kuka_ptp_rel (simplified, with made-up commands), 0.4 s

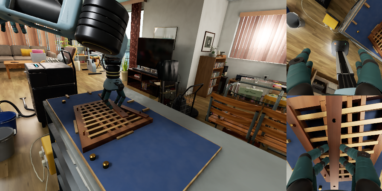R joints 24 80 -44 110 -106 74 67, 392 -398 84, 1 -1 -100, -77 64 -2, 22, tips 19 -19 130, 19 19 130, -19 19 131, -19 -19 130. L joints 119 47 -93 115 -64 98 -20, 385 143 378, 0 0 -100, 0 -100 0, 112, tips 19 66 131, 19 -66 131, -19 -66 131, -19 66 131. Torso joints 817. Base. Camera -172 -666 372, 91 21 -35, 25 -97 8

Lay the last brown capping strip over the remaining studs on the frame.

R: PTP_REL {A1 -6.30, A2 12.03, A3 -4.49, A4 19.24, A5 -5.12, A6 -10.13, A7 17.94}
R: GRIP(6.7)
L: PTP_REL {A1 -0.02, A2 -0.05, A3 -0.02, A4 -0.08, A5 -0.02, A6 0.00, A7 -0.04}
